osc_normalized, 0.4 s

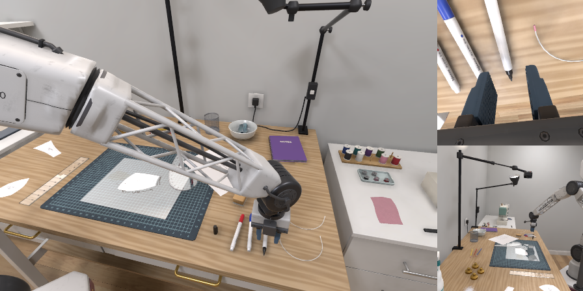R 690 -151 60, 0 0 -100, 70 -72 0, 36. Camera 384 -425 624, 41 73 -55, 86 -51 -3

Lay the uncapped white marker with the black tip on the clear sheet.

[0.089, 0.115, -0.227, 0.000, 0.004, -0.007, 0.22]
